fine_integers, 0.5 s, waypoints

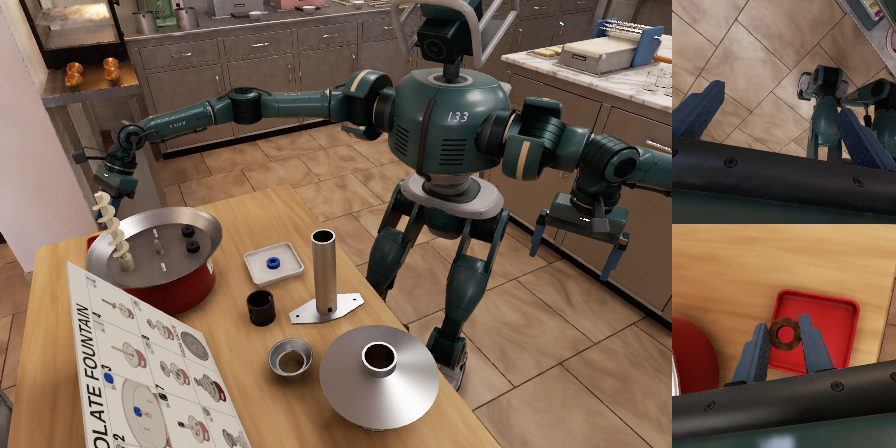R 640 -585 105, 57 -6 -82, -12 -99 -1, 29. L 279 359 151, 0 0 -100, 0 -100 0, 110. Base. Camera 1003 349 668, -66 -47 -58, -56 83 -2
64037,-58457,10511,29662,-1802,9256,2909,27916,35893,15085,31394,10,76,11000,0,0,0

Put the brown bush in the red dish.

63474,-60810,6311,29828,-730,9296,2662,27900,35869,15097,31408,18,6,11000,5,13,2
